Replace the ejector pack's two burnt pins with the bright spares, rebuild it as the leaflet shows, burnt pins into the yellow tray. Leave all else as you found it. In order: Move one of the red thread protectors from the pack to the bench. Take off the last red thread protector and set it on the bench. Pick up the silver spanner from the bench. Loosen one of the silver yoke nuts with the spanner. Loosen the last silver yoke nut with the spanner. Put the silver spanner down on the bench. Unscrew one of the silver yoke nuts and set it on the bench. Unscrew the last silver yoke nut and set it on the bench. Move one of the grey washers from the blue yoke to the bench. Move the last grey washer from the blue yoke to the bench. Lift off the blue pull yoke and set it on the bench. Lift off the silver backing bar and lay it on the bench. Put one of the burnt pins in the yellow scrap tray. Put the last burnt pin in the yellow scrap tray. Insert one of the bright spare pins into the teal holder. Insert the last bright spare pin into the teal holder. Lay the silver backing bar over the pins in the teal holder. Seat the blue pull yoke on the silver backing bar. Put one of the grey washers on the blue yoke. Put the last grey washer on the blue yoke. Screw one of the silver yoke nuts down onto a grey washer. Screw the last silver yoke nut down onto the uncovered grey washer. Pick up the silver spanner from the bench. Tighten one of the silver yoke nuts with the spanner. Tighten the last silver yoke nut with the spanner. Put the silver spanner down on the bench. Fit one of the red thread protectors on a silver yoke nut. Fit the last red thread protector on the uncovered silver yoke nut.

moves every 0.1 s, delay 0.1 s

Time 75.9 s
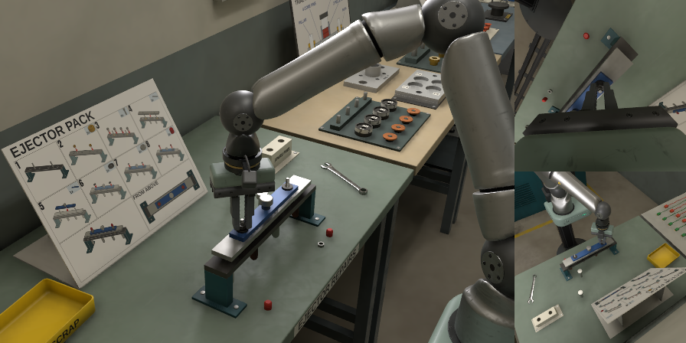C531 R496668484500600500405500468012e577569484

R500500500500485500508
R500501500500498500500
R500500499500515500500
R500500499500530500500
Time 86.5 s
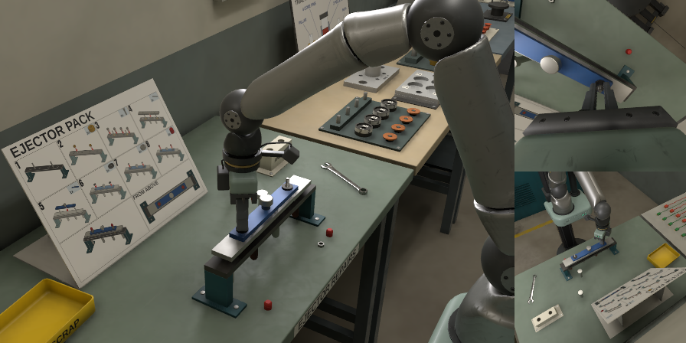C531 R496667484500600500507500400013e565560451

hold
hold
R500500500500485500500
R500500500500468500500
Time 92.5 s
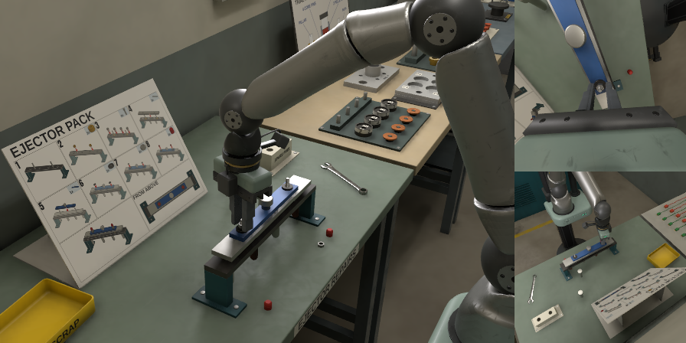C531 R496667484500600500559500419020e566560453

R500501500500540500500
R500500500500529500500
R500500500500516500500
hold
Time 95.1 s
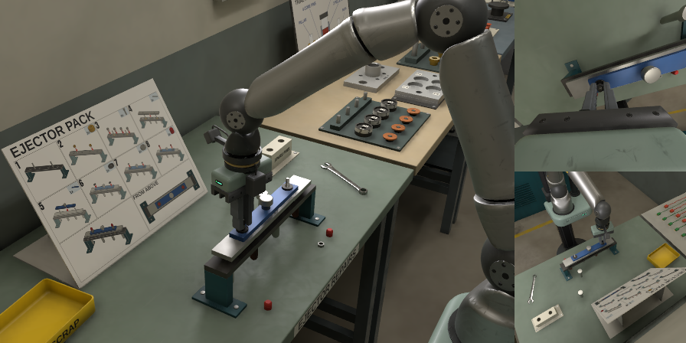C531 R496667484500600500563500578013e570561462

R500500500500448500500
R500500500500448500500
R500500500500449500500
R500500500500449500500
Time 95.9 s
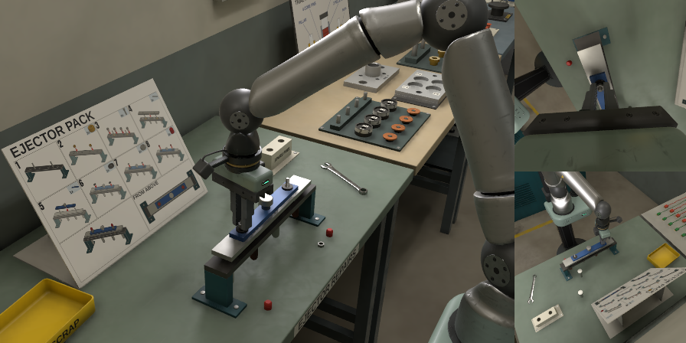C531 R496667484500600500421500561012e574564473

R500500500499449500500
R500500500500448500500
R500500500500450500500e505510521
R500500500500460500500
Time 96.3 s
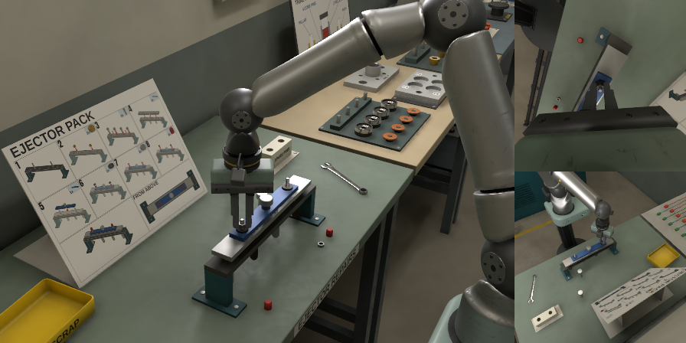C531 R496667484500600500401500486012e577567480

R500501500500471500510
R500501500500484500508
hold
hold
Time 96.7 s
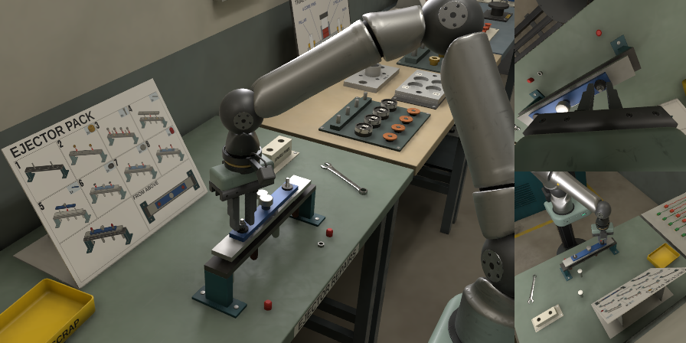C531 R496667484500600500417500444020e578570486

R500500499500503500500
R500500500500516500500
R500500500500530500500
R500499500500542500500
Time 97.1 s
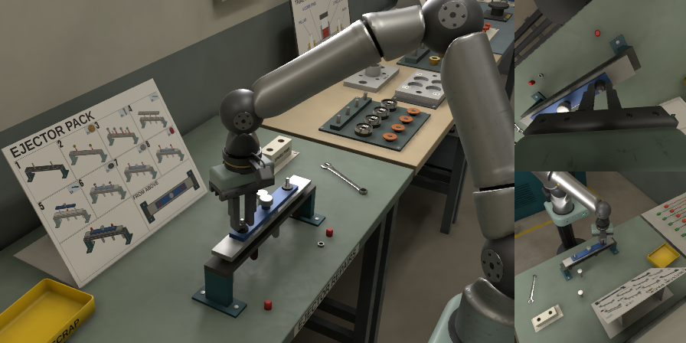C531 R496667484500600500412500452020e578569485

R500499500500549500500
R500500500500551500500
R500500500500551500500
R500500500500552500500
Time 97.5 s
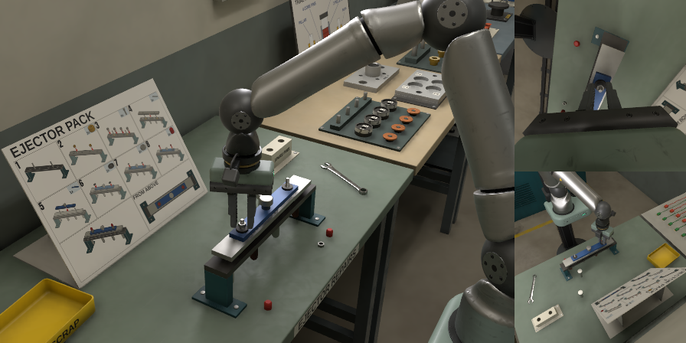C531 R496667484500600500402500521020e575565477

R500500500500552500500e496496487
R500500500500551500500
R500499500500551500500
R500499499500551500500
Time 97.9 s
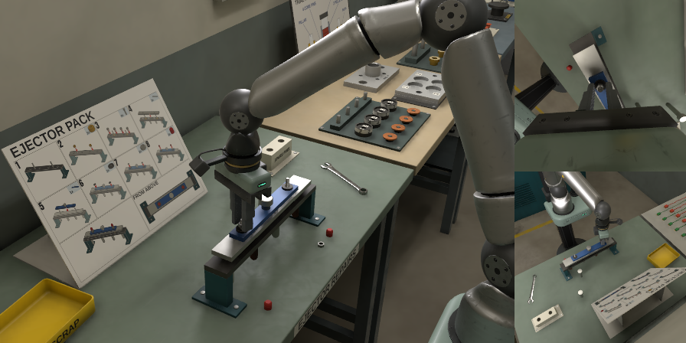C531 R496667484500600500446500584020e573563471

R500500500500552500500
R500500500500552500500
R500500500500552500500
R500500500500551500500
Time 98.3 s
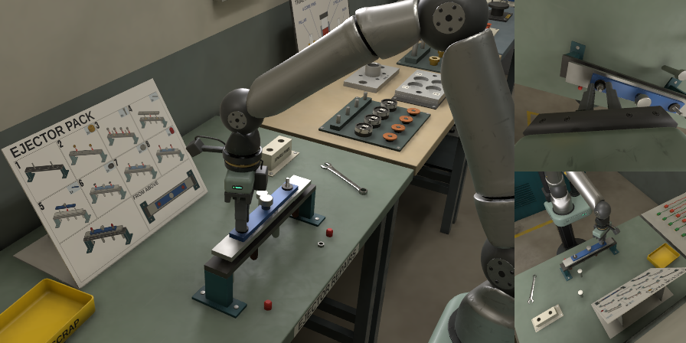C531 R496667484500600500523500597020e571561464

R500500500500551500500
R500500500500551500500
R500500500500551500500e497499494
R500500500500552500500
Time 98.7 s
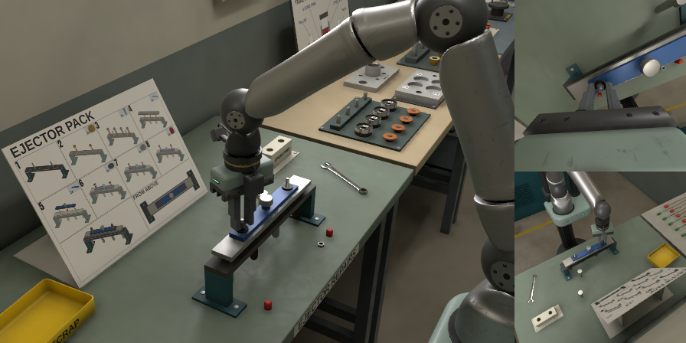C531 R496667484500600500585500553020e569560460

R500500501500552500500
R500500500500551500500
R500500500500552500500
R500500500500552500500
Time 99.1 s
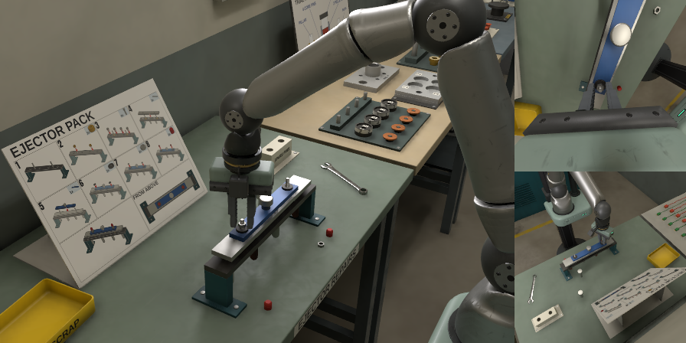C531 R496667484500600500597500476020e567560456

R500500500500551500500
R500500500500551500500
R500500500500550500500
R500500500500541500500
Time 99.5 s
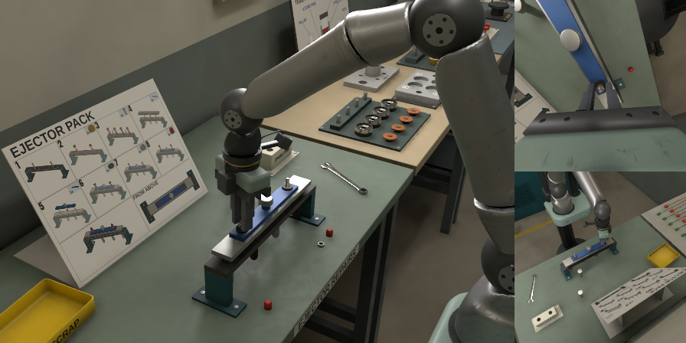C531 R496667484500600500551500414020e565560452

R500500500500529500500
R500500500500515500500
hold
hold
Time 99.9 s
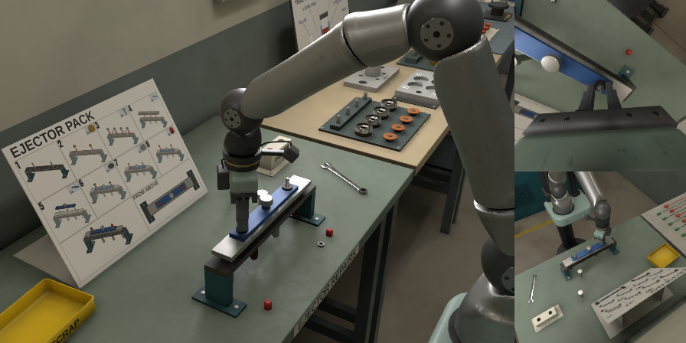C531 R496667484500600500508500400020e564560450

R500500500500500500487
hold
hold
hold
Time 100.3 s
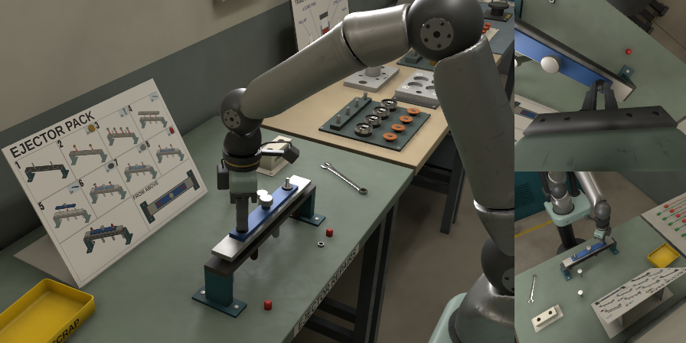C531 R496667484500600500507500400013e564560450

hold
hold
R500500500500485500500
R500500500500468500500e504500508
R500500500500458500500
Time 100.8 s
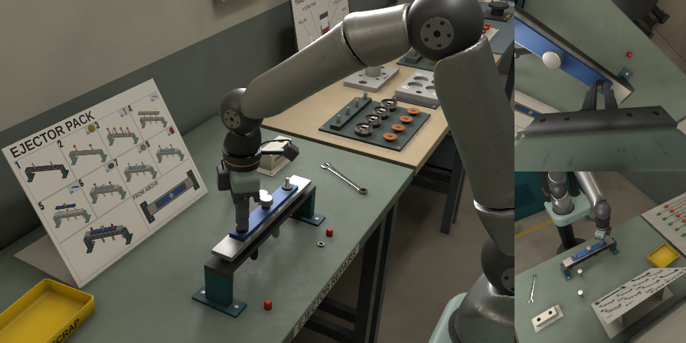C531 R496667484500600500523500403013e564560450

R500499500500452500500
R500499500500450500500
R500499500500450500500
R500499500500449500500
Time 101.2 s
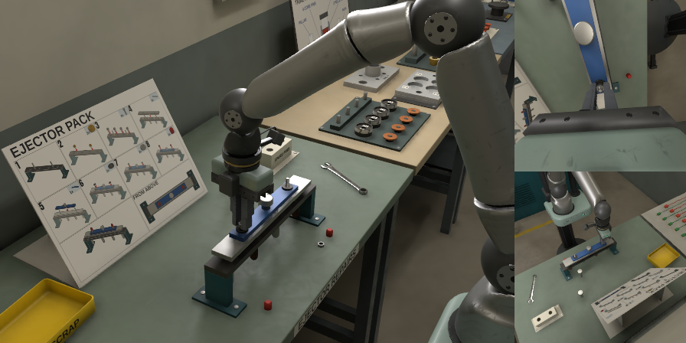C531 R496667484500600500582500443013e566560454

R500499500500449500500
R500499500500449500500
R500499500500449500500
R500499500500449500500e505501512
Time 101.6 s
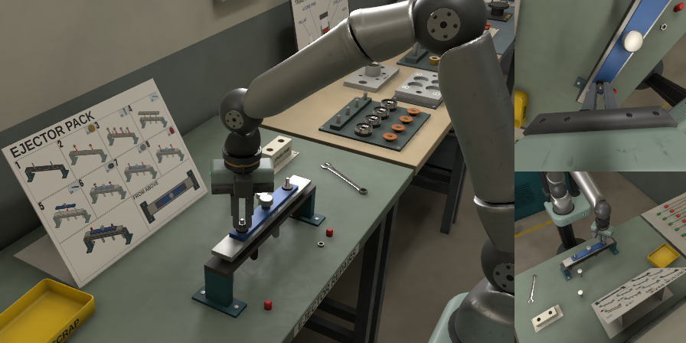C531 R496667484500600500598500518013e568560457

R500499500500450500500
R500499500500450500500
R500499500500449500500
R500499500500449500500
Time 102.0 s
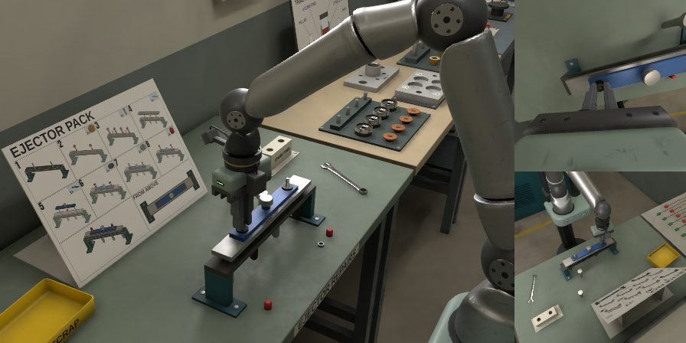C531 R496667484500600500558500582013e570561462

R500498500500449500500
R500498500500449500500
R500498500500449500500
R500498500500449500500e506505515
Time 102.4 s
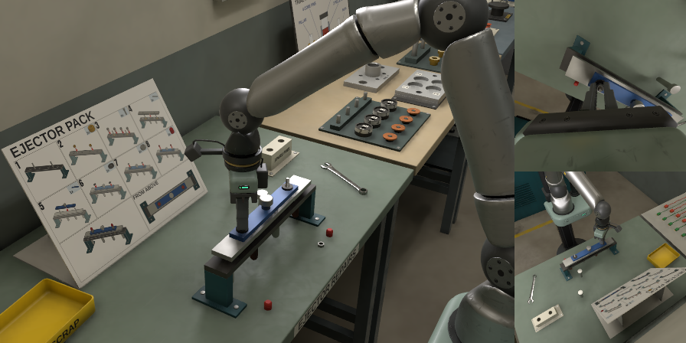C531 R496667484500600500483500599012e572561466

R500498500500451500500
R500498500500461500500
R500498500500472500500
R500498500500485500500
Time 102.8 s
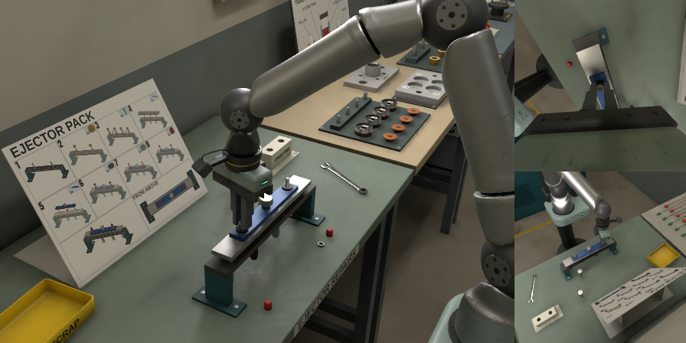C531 R496667484500600500426500568012e574563472

R500498500500495500500
hold
hold
R500492499
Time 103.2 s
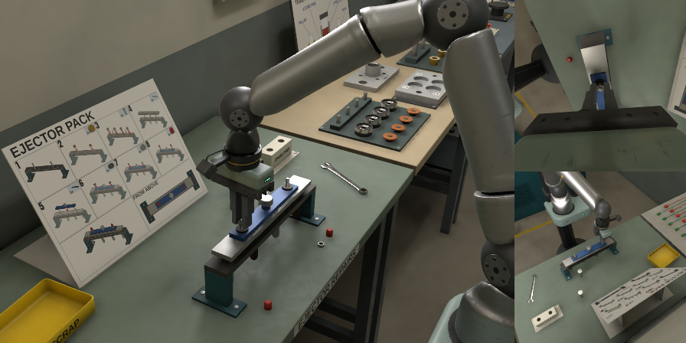C531 R496666484500600500420500560012e574564473

R501484499500501500500
R505484497500506500500
R510490495500513500500
R514499492500522500500
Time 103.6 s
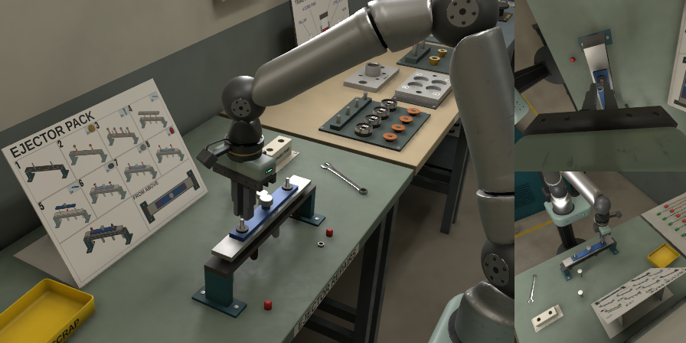C531 R497660483500600500425500566012e577562470

R517507490500530500500
R517513489500533499500
R516516490499533499500
R515520491500533500500
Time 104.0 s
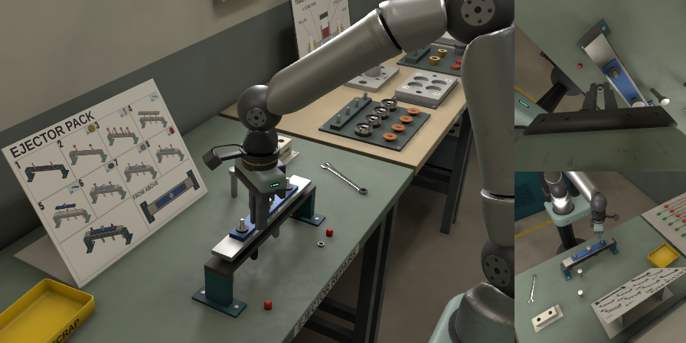C531 R505664479500600500461500592012e579558463

R515524491500534500500
R514528491500534500500
R513531493500533500500
R511536494500533500500
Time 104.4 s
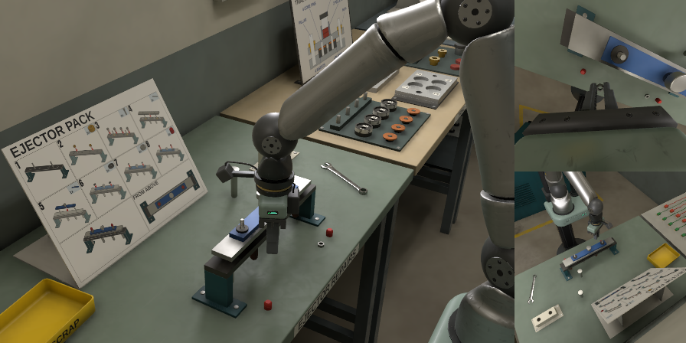C531 R511676475500600500512500599012e578557460

R509539495500531500500
R506538496500522500500
R503534497500513500500
R501524499e485510510
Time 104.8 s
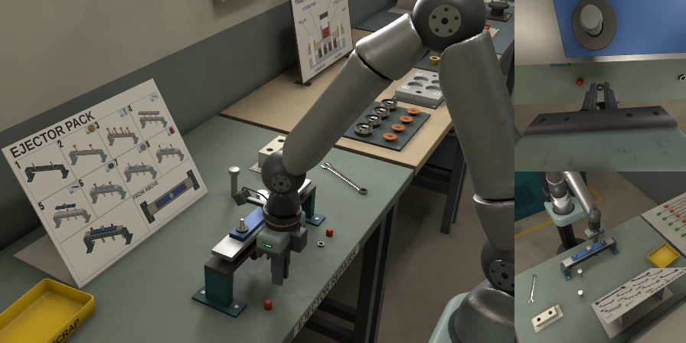C531 R514692473501600499549500587012e570561462

R500515500e491507507
R501508501e495504503
R500505500e497502502
Re498501501
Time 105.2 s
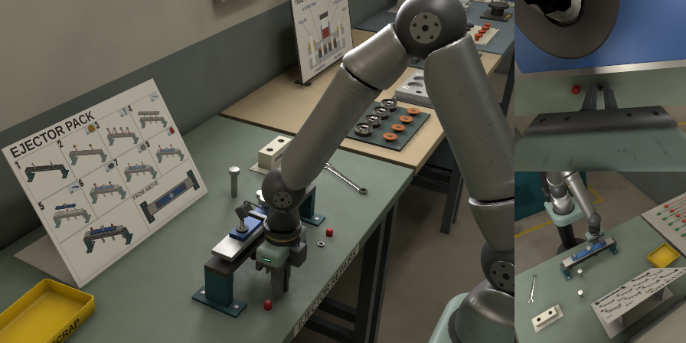C531 R514699473500600500552500586012e564565466

R500501500501500500515
hold
hold
hold
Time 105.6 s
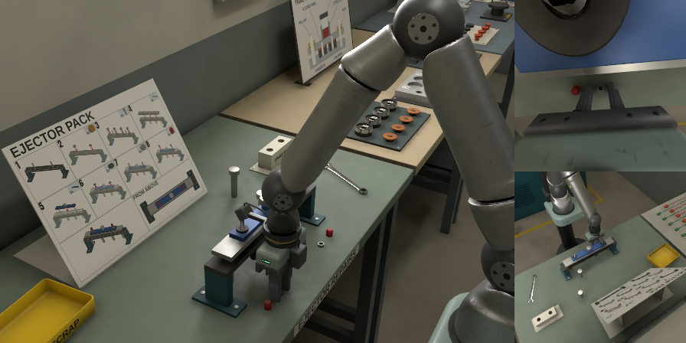C531 R514699473500600500551499586027e564565465

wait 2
R500496500
R500489500
R499476500
R497465501
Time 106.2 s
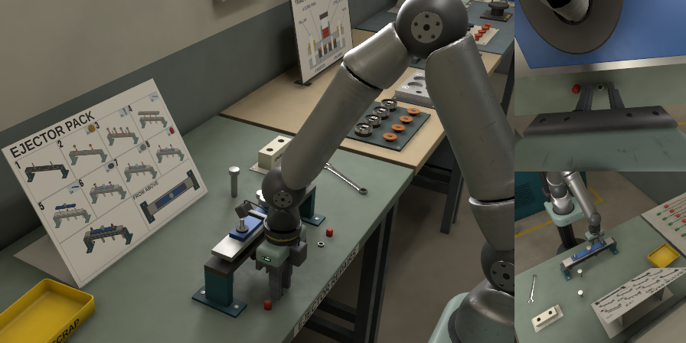C531 R514697473500600500552499586027e565564465

R493457504
R488454507499501500511
R482455511
R477459514500500500500
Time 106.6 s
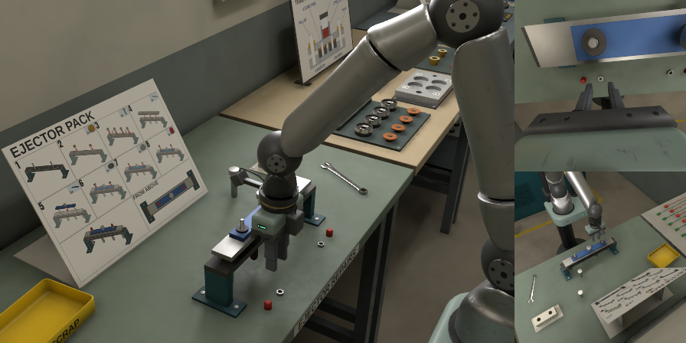C531 R511679475500600500552500585039e575558458

R472468516
R471478517
R477494515
R484507510e488509515
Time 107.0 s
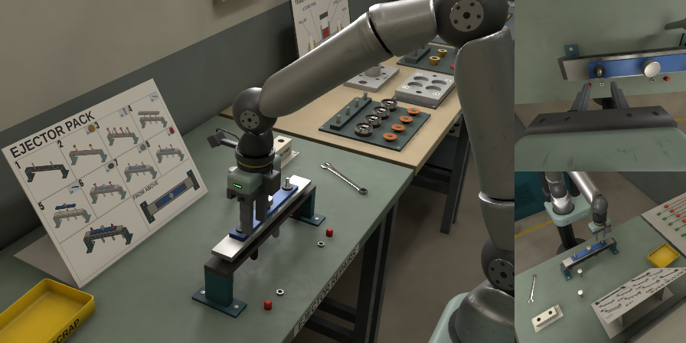C531 R500664482500600500552500585038e574558459

R492511505
R498511502
R500508500
R500505500
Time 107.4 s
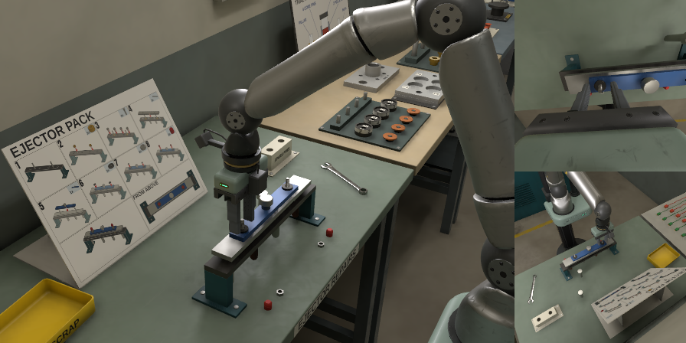C531 R496668484500600500552500585038e570561464

R500503500
hold
hold
R500500500500500500462
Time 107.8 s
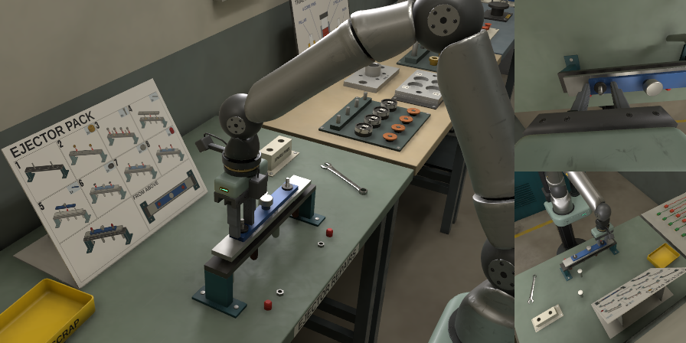C531 R496669484500600500552500585038e569562464

hold
hold
hold
hold
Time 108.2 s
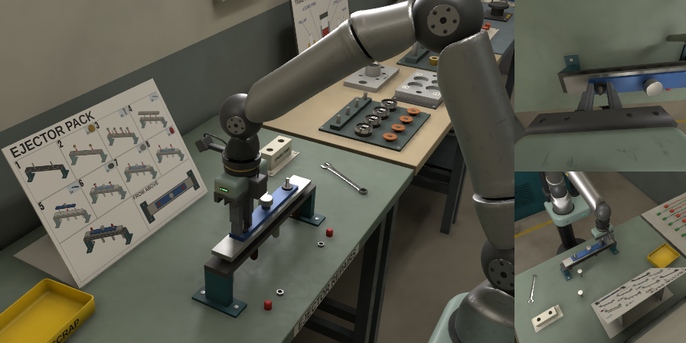C531 R496669484500600500552500585023e569562464

hold
R500495500
R500489500
R500483500
R501481500
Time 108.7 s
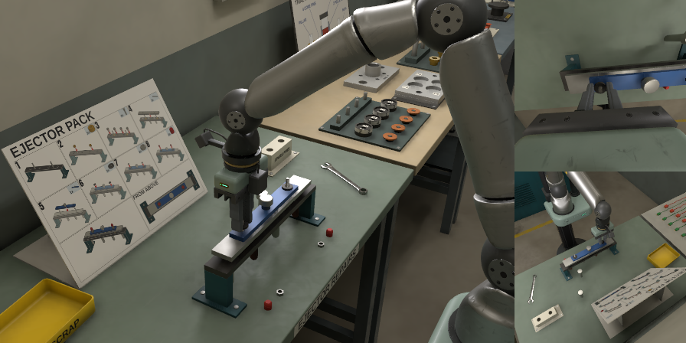C531 R496666484500600500552500585023e570561464

R504482500
R507487500
R514499500
R521512500
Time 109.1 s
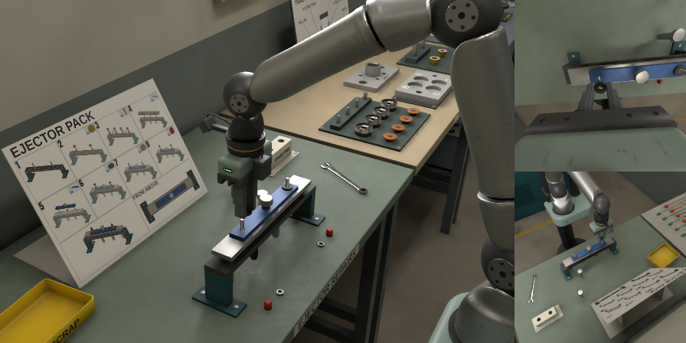C531 R498659484500600500552500585023e574559460

R525523500
R527532500
R527537501
R525539501
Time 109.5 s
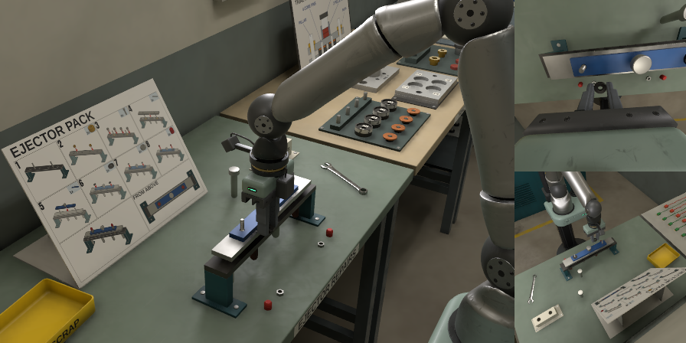C531 R509671484500600500552500585023e577557460

R521540500
R518541500
R513537500
R508532500
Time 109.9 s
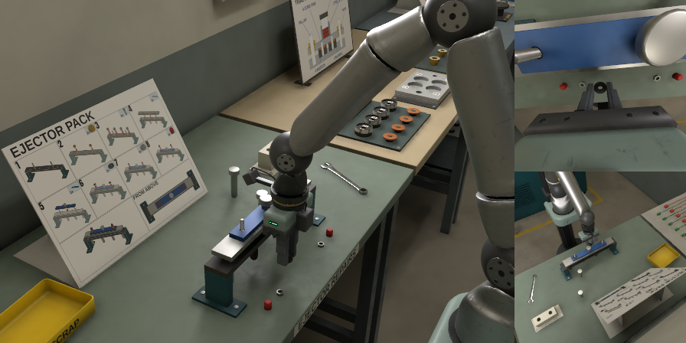C531 R518689485500600500552500585023e574560465

R504523500
R501514500
R500508500
R500505500
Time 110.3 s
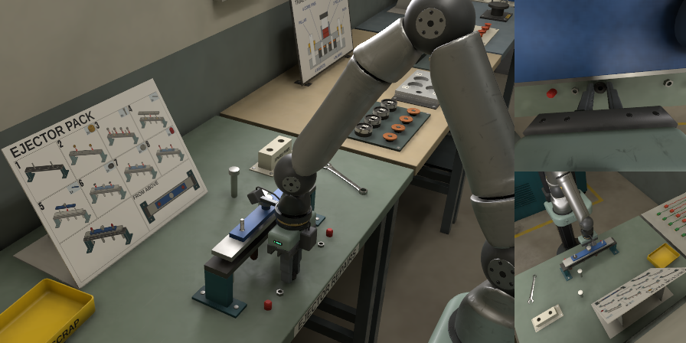C531 R520698485500600500552500585023e568564469

hold
R500500500500500500515
hold
hold
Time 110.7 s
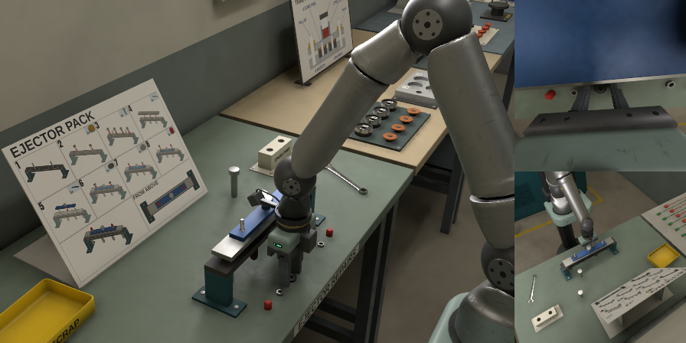C531 R520699485500600500552500585038e568565470

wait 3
R500497500
R500492501
R500480505
R501469512e523489495
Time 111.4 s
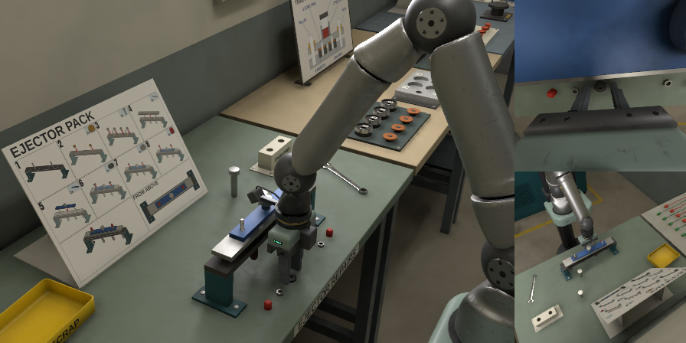C531 R520696485500600500552500585038e569564469

R504463522
R507463531
R512465535
R516468537
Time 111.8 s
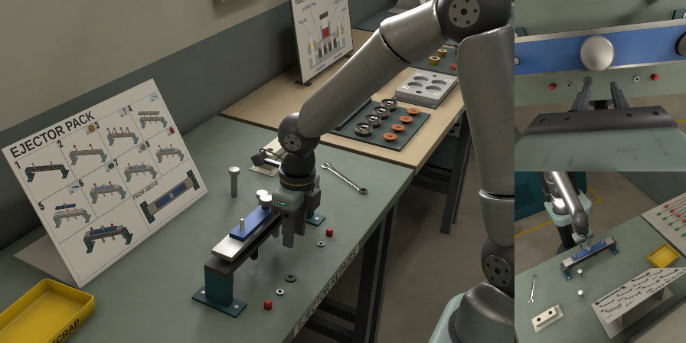C531 R522680496500600500552500585038e579559466

R515471538
R509475538
R495479537
R483485533
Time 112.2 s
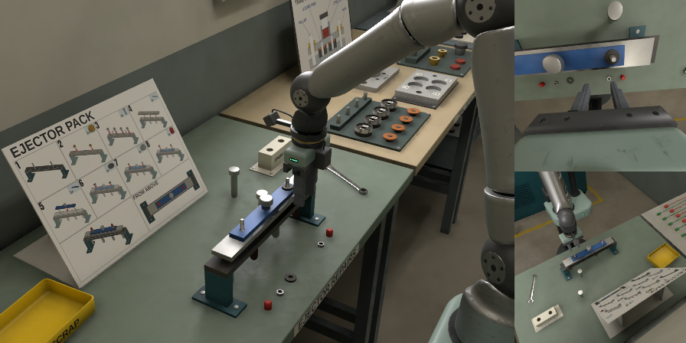C531 R527668512500600500552500585038e586557466

R479495525
R483503516500500500500
R491508507
R497509502
